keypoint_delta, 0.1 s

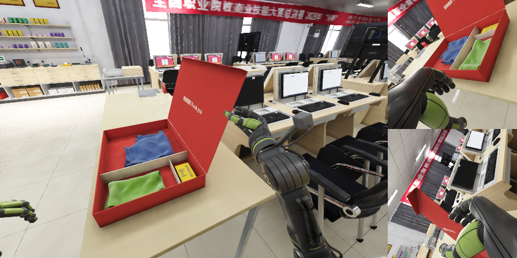R 123 184 425, -68 -19 71, 70 15 70, 50, tips 15 15 125, 21 79 125, 4 80 125, -13 79 121, -27 80 109. L -424 391 180, 6 97 25, -30 25 -92, 59, tips 15 -10 125, 21 -84 126, 4 -84 125, -12 -85 121, -27 -87 109. Base. Head -9 30. Camera 550, 0 50 87, 100 0 0

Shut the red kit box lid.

R515501510516482513511487501t500504500i500497500m500499500r500498500l500500500 L490504497500501495500499504t500500500i500500500m500500500r500499500l500499500 B500500500 E500501
